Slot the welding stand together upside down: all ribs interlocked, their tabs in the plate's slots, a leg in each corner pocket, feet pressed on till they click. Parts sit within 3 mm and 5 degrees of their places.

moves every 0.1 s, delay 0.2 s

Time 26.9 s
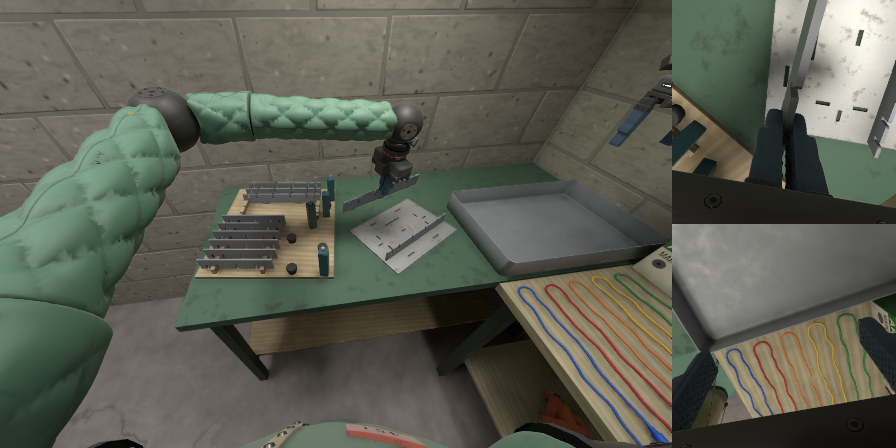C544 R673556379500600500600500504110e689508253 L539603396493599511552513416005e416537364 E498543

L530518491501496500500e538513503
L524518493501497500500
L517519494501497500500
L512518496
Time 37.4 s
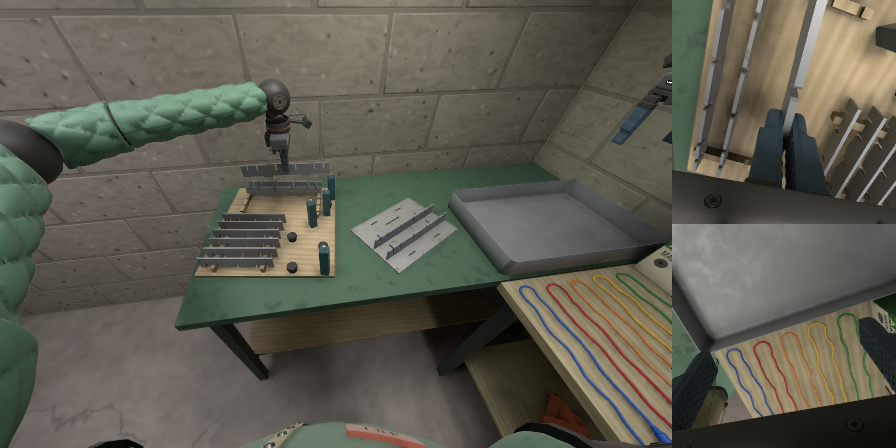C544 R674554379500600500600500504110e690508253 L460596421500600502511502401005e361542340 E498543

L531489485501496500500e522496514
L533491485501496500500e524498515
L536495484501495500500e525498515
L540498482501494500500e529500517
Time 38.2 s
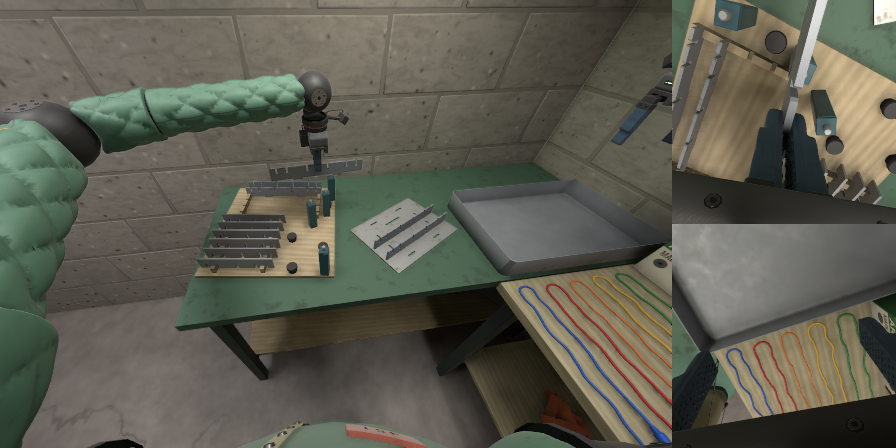C544 R674554379500600500600500504110e690508253 L488591410498600506525506403005e376538349 E498543

L549511478502492500500e544506519
L548512478502492501500e546505518
L550514477502492501500e548506517
L548514478502492500500e548507515
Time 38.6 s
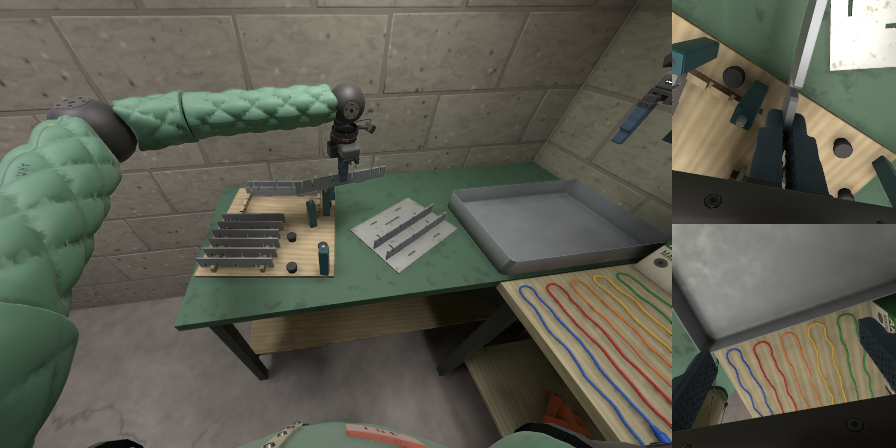C544 R674554379500600500600500504110e689507253 L511596400497600508537509408005e394540358 E498543

L549515477502492500500e551509514
L549513478502493500500e551508512
L550514477501493501500e555511511
L549514477501493501500e556512509
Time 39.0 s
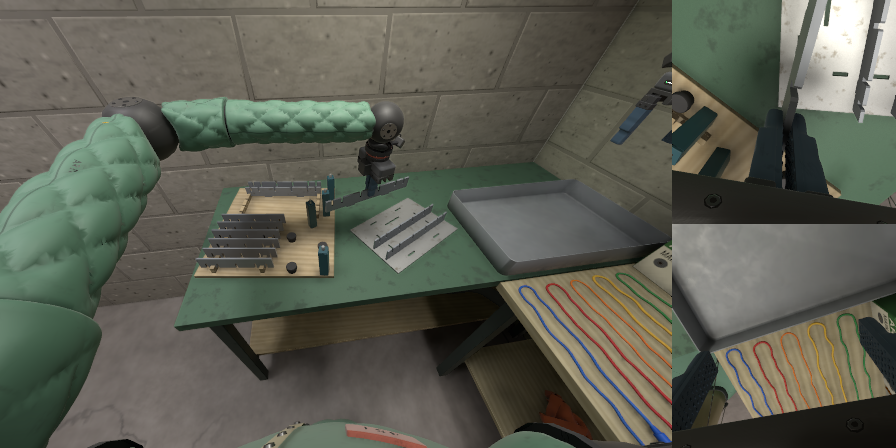C544 R674554379500600500600500504110e689507253 L528602393495599510546511412005e407541362 E498543

L549514477502494501500e556512507
L548515478502494500500e555511504
L545514479501495500500e553510502
L540514481501496500500
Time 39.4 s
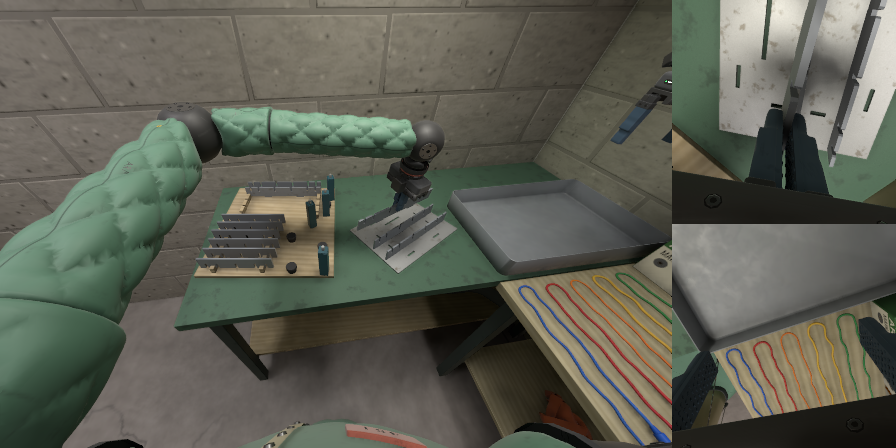C544 R673555379500600500600500504110e689508253 L549610384492599511555514417005e428545366 E498543

L533508485501497500500
L526509486501497500500
L517506492
L511504494
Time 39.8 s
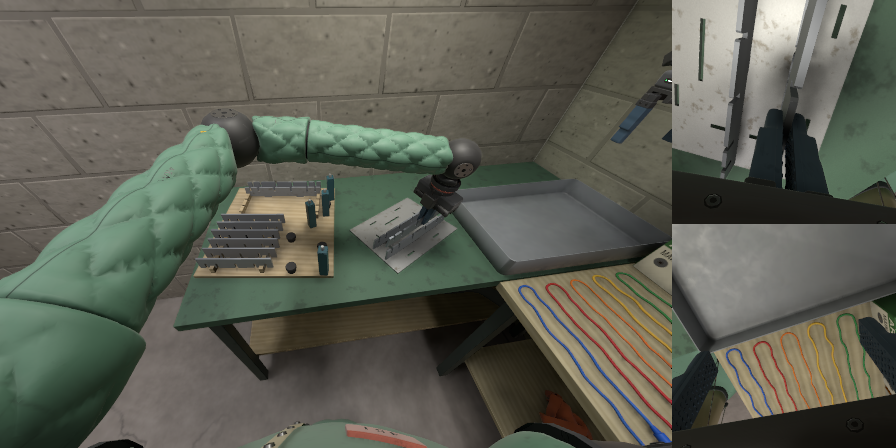C544 R673554379500600500600500504110e688507253 L568616377490599512560515422005e448548366 E498543

hold
hold
L499497499
hold
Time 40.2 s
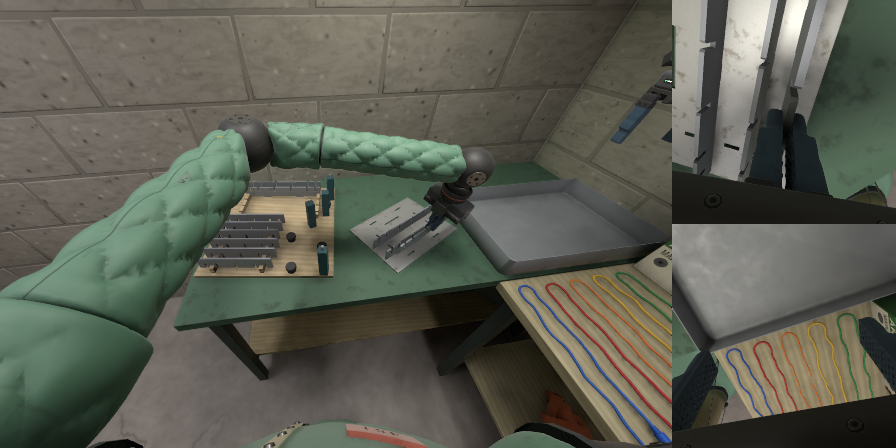C544 R673554379500600500600500504110e688507253 L572619375490599512561516422005e451550366 E498543

L500499498
L499506498
L498513498
L498518498e508513499
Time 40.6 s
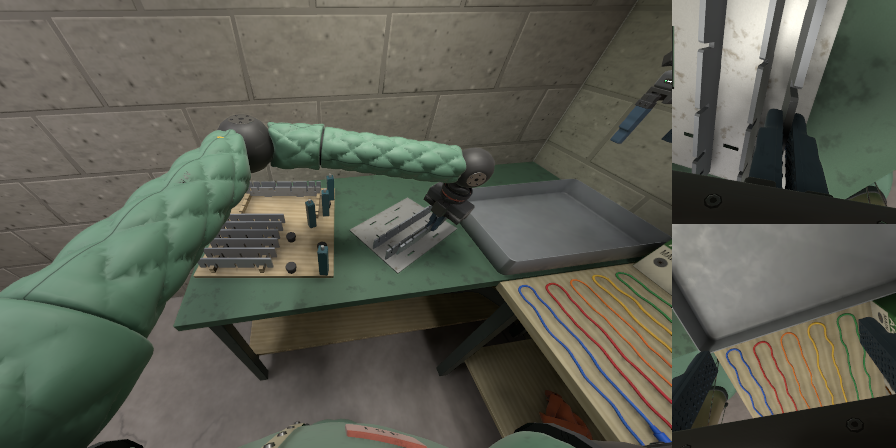C544 R673554379500600500600500504110e688507253 L572619375490599512561516422005e451550366 E498543

L499518499e507511499
L499516499
L499514499
L499507499
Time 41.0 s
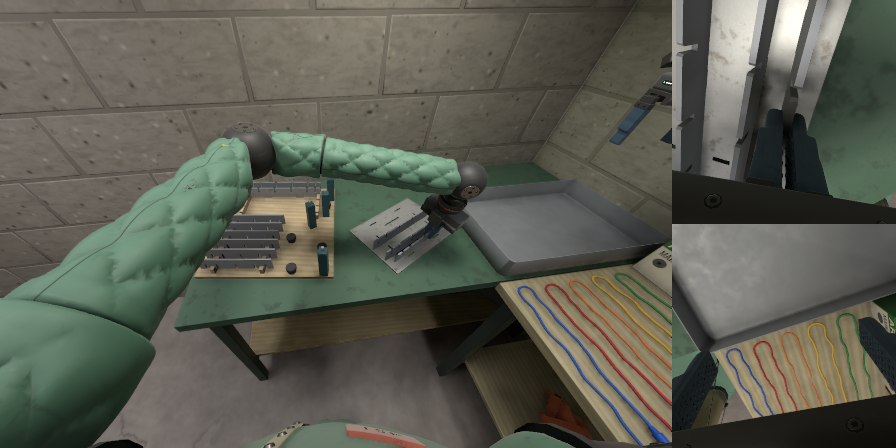C544 R673554379500600500600500504110e688507253 L572628375490599512561516422005e451553366 E498543

L499504498
L500501498
L501500497
L501501497
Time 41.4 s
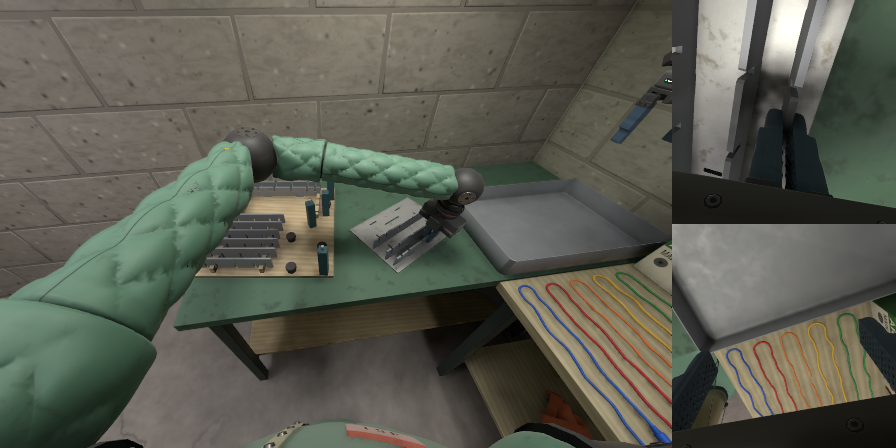C544 R673554379500600500600500504110e688507253 L572631375490599512561516422005e452556366 E498543

L500501497499501500500
L500500498496500497500
L499498499494500495500
L498498500491500493500
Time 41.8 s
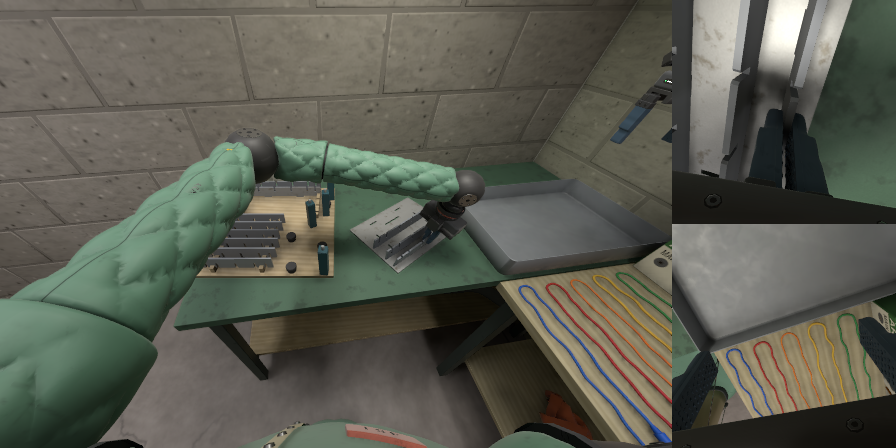C544 R673554379500600500600500504110e688507253 L572632374490599512560516422005e453556366 E498543

L498498501491500493500
L498499501494500495500
hold
hold
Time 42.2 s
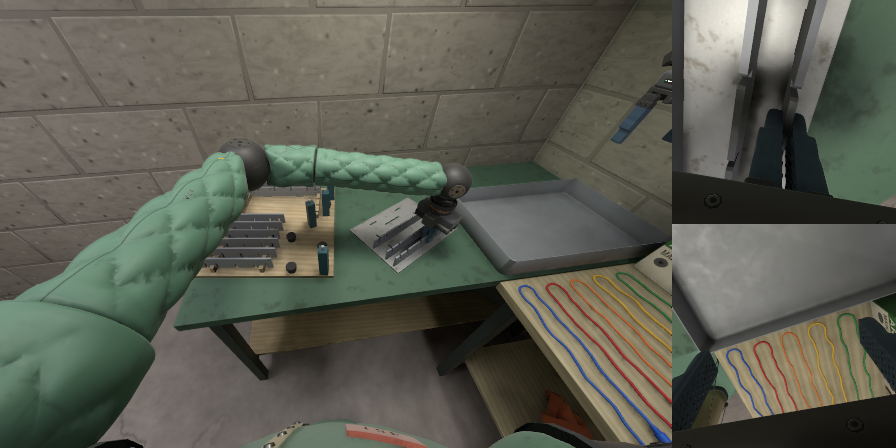C544 R673554379500600500600500504110e688507253 L572632375499600500561501421005e447562366 E498543

hold
L499500499500500500523
hold
hold
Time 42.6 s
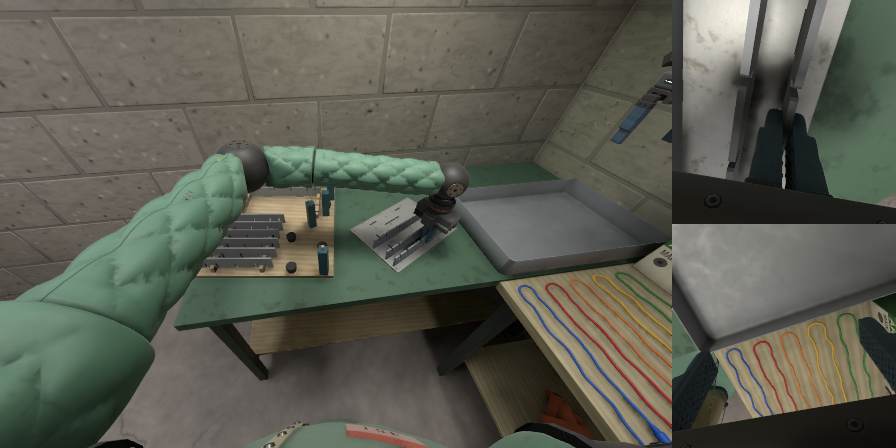C544 R673554379500600500600500504110e688507253 L572632375500600500561500421005e446563366 E498543

hold
L499496499
L499488499
L498479499
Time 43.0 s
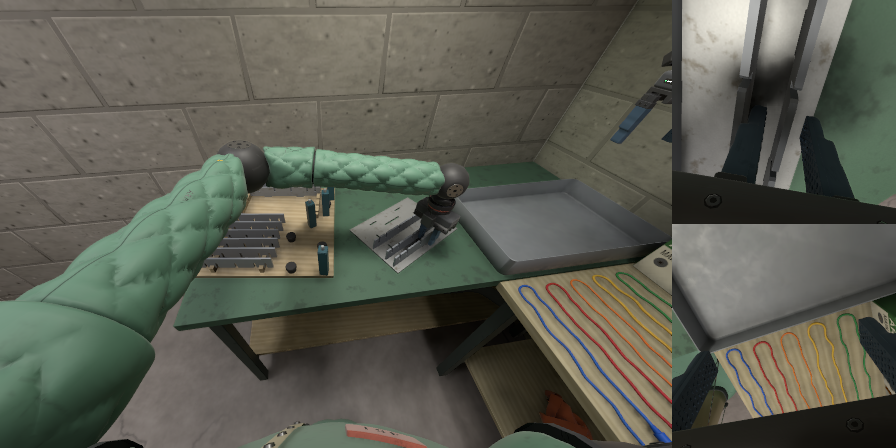C544 R673554379500600500600500504110e688507253 L571633375500600500561500421028e446563366 E498543

L496475501e502487501
L492475503
L484475507500501500500
L476477510500503500500
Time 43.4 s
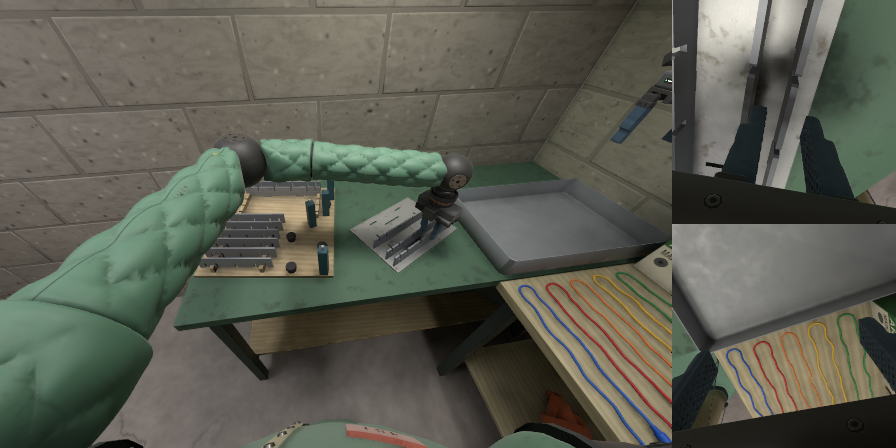C544 R673554379500600500600500504110e688507253 L570623376500600500561500421028e444557366 E498543

L467479515500504500500
L459480519500505500500
L452481523500506500500e461493498
L450483523500507500500e462491497
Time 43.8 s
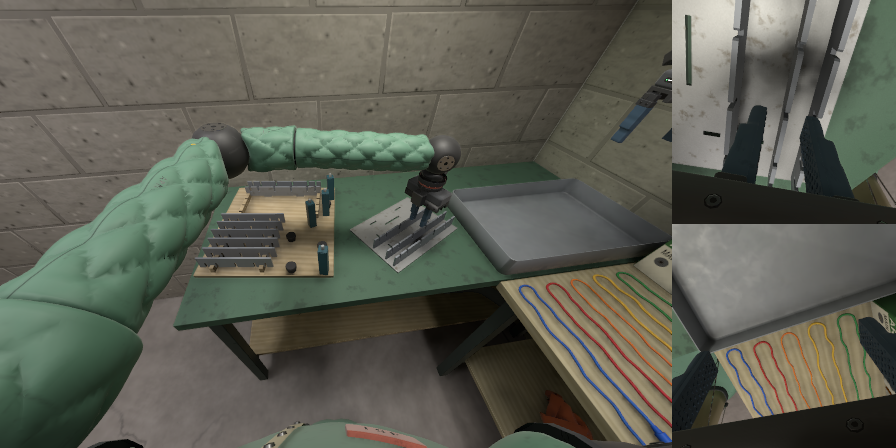C544 R673554379500600500600500504110e688507253 L558615382500600500557500418028e432553366 E498543

L449484524500508500500e461492496
L448486524500508500500e461496494
L447486525500508500500e463497493
L447488525500508500500e464498492
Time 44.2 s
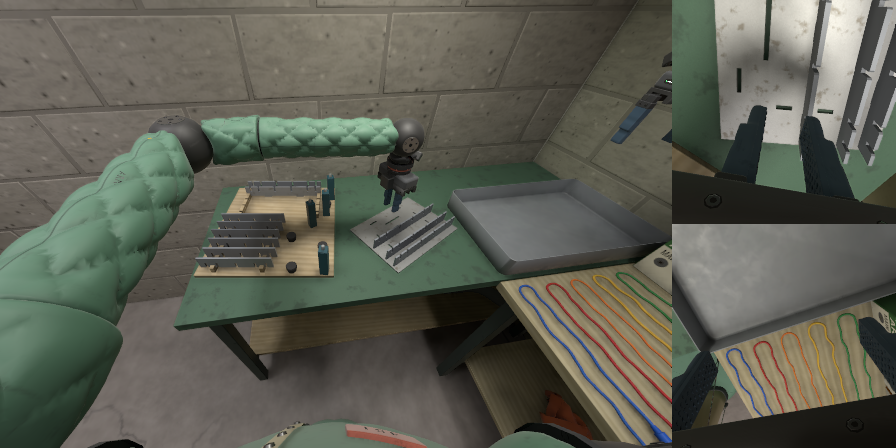C544 R673554379500600500600500504110e689507253 L537609392500600500547500412028e413549364 E498543

L447489525500509500500e466499491
L448489524500509500500e467497490
L447490524500509500500
L447489525500509500500
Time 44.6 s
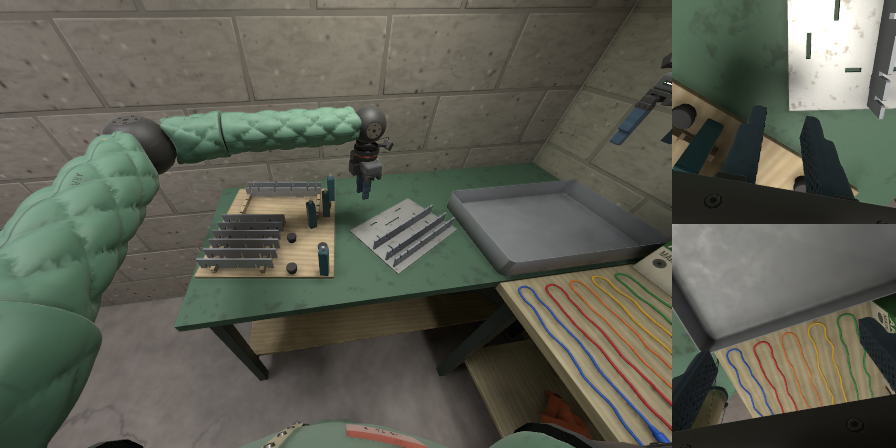C544 R674554379500600500600500504110e689507253 L519606401500600500538500407028e400548361 E498543

L448491525500509501500
L447493525500508501500e475498489
L448495524500508500500e476499489
L448495525500508500500e476501488
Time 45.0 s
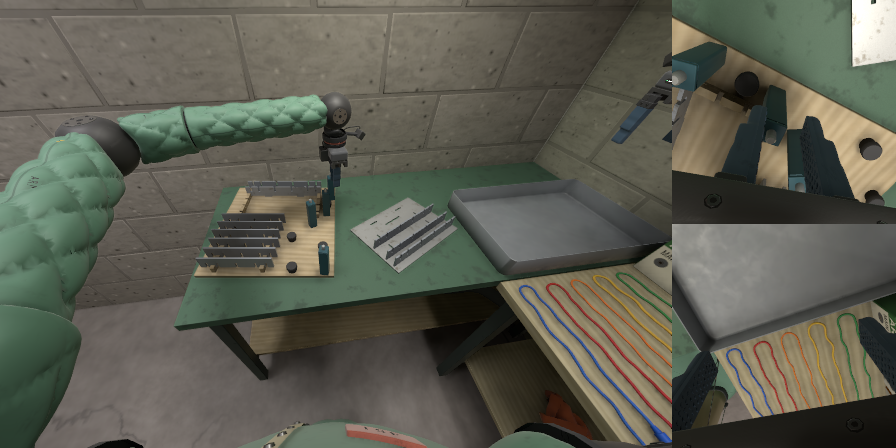C544 R674554379500600500600500504110e689507253 L497602411500600500525500403028e385547355 E498543

L449498524501508500500e479503489
L450501523501508500500e482504490
L452501523500507500500
L457505520500505500500
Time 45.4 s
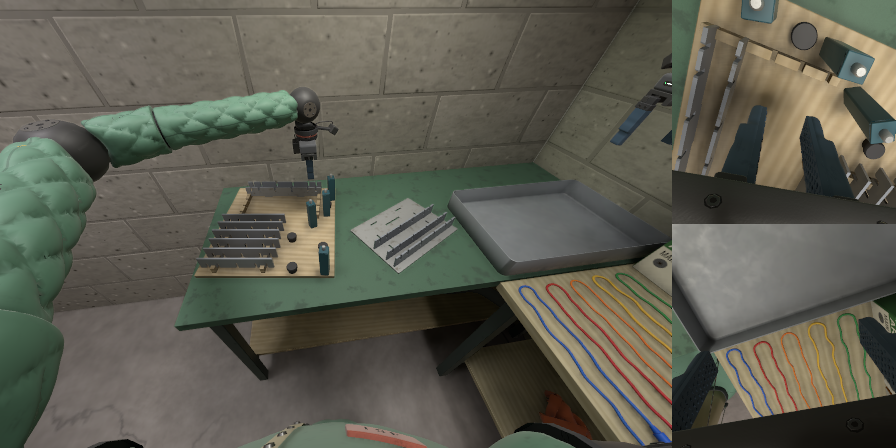C544 R674554379500600500600500504110e690508253 L476602421500600500514500401028e373546349 E498543

L461509518500505500500
L466511515501504500500
L471514512501503501500
L478516509500503501500e500506500
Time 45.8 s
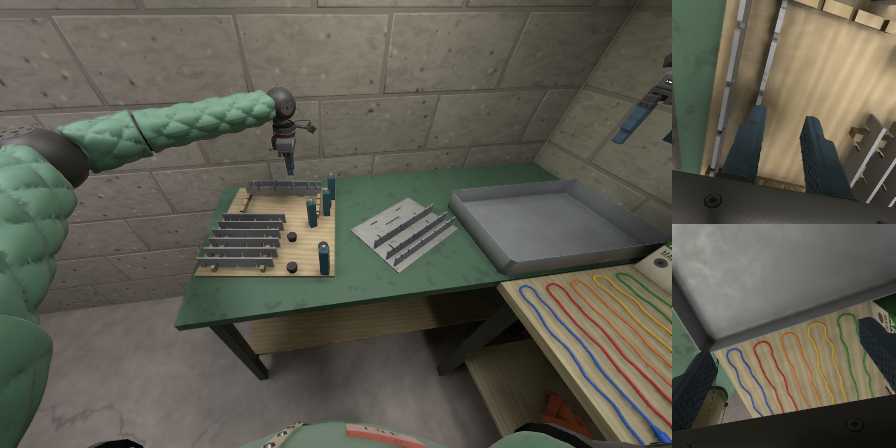C544 R674554379500600500600500504110e690507253 L459604430501600499505499400028e366548344 E498543

L484519507500503500500
L489519505500502500500
L493518502500501500500
L496512500
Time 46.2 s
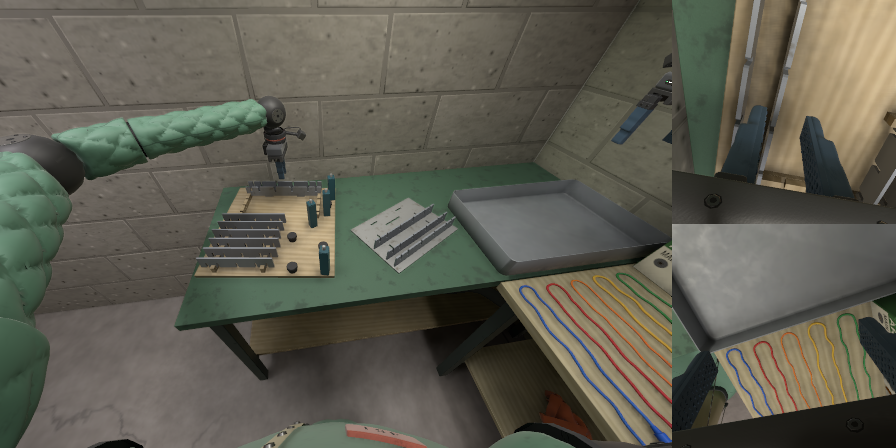C544 R674554379500600500600500504110e690508253 L450613434500600499501499400028e363552342 E498543

hold
L499501498
hold
hold
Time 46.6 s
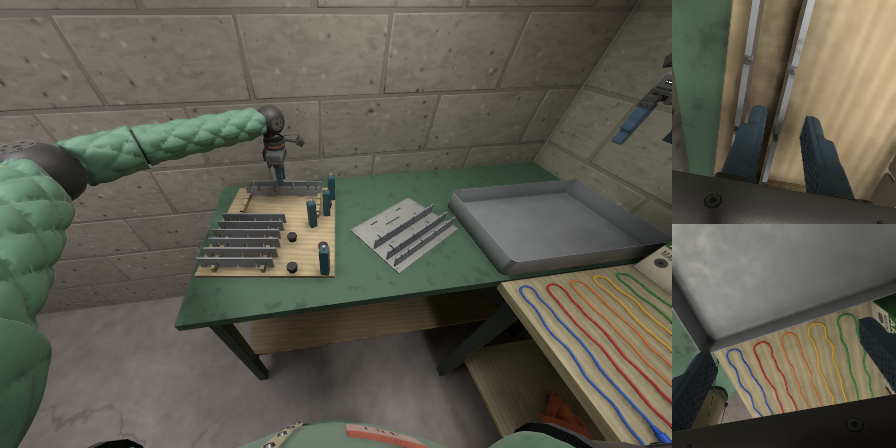C544 R674554379500600500600500504110e690508253 L449617434500600500501500400028e363554342 E498543

L499506499
L499513499
L499521499
L500522500
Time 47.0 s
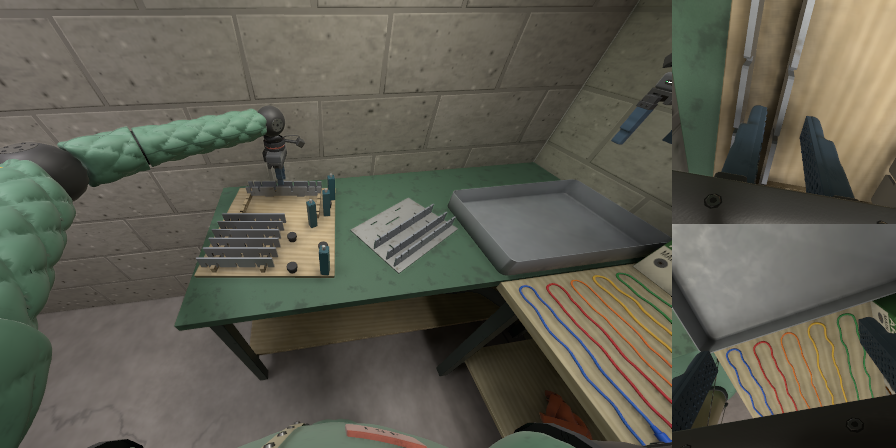C544 R674554379500600500600500504110e690508253 L449620434500600499501499400028e363555342 E498543

L500520499e508510505
L500514499
L499505499
hold
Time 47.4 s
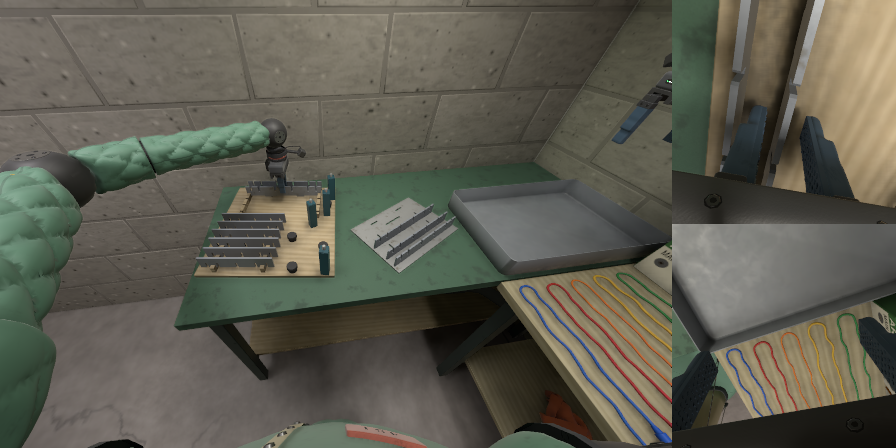C544 R674554379500600500600500504110e690507253 L450627434500600499501499400028e363558342 E498543

hold
hold
L499499499500500500472
hold
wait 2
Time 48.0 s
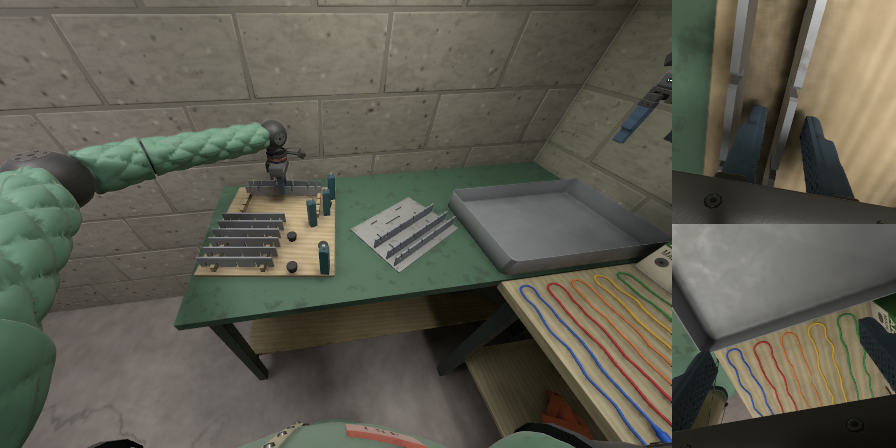C544 R674553379500600500600500504110e690507253 L450628434500600500501500400028e363558342 E498543

hold
hold
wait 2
L500488499
L500477499
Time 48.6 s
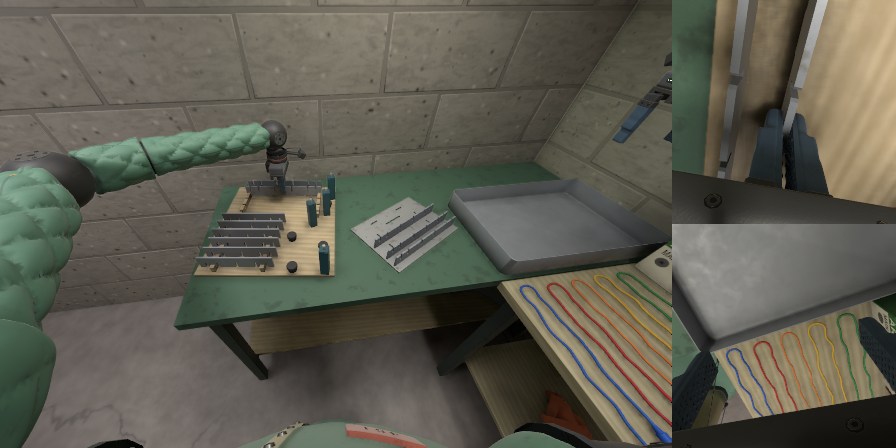C544 R674553379500600500600500504110e690507253 L450628434500600500501500400005e363558342 E498543

L500463499501499500500
L501455498501498500500e505483504
Re497490508 L504451498501496500500e506480504
L507453498501495500500e508482506
